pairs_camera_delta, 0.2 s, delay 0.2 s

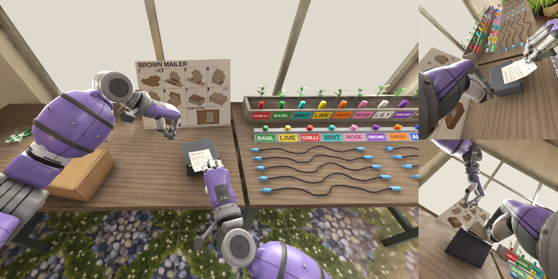R -8 92 511, -21 -24 95, -12 -96 -26, 0, tips 15 41 123, 21 51 125, 4 51 125, -13 48 120. L -125 -13 548, 0 71 70, -85 37 -37, 0, tips 14 -38 124, 21 -48 125, 4 -49 125, -12 -51 122. Base. Head -1 45. Camera 531, 0 -71 -71

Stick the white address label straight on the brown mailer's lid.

R: position x=+12 y=-46 z=-64 rotation rx=+1.4 ry=+1.4 rz=+0.7 thumb thumb_x=+1 thumb_y=+13 thumb_z=-5 index index_x=-1 index_y=-9 index_z=-4 middle middle_x=+0 middle_y=-4 middle_z=-2 ring ring_x=+1 ring_y=+0 ring_z=+0 | L: position x=+0 y=+0 z=+1 thumb thumb_x=+0 thumb_y=-3 thumb_z=-1 index index_x=+0 index_y=-1 index_z=+0 middle middle_x=+0 middle_y=+0 middle_z=+0 ring ring_x=+0 ring_y=-1 ring_z=+0
